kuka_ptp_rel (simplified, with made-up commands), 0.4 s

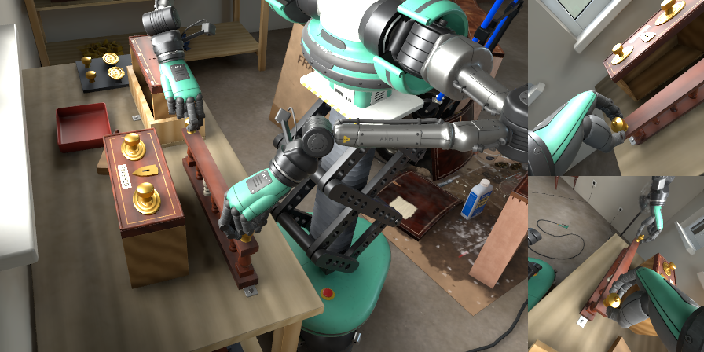R joints 107 51 -103 110 113 -50 -34, 444 -61 143, 0 0 -100, 9 100 0, 21, tips 15 28 124, 24 64 126, 6 64 125, -10 43 56, -22 42 51. L joints 119 78 -115 117 74 -50 30, 510 283 141, 0 0 -100, -96 26 0, 21, tips 14 -27 124, 24 -63 126, 7 -63 126, -10 -42 57, -21 -40 52. Torso joints 235. Camera 839 774 773, -45 -61 -65, -83 55 6

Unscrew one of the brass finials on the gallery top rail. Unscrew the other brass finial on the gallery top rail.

R: PTP_REL {A1 -7.70, A2 -14.03, A3 8.89, A4 -20.06, A5 11.25, A6 -29.61, A7 -44.30}
R: GRIP(5.9)
R: SET_thumb({thumb_x 0.2, thumb_y 0.1, thumb_z 0.0})
R: SET_index({index_x -1.0, index_y -1.0, index_z -0.9})
R: SET_middle({middle_x -0.4, middle_y 0.0, middle_z -0.2})
L: PTP_REL {A1 -2.54, A2 -11.73, A3 2.07, A4 1.98, A5 -14.92, A6 -27.61, A7 55.69}
L: GRIP(6.8)
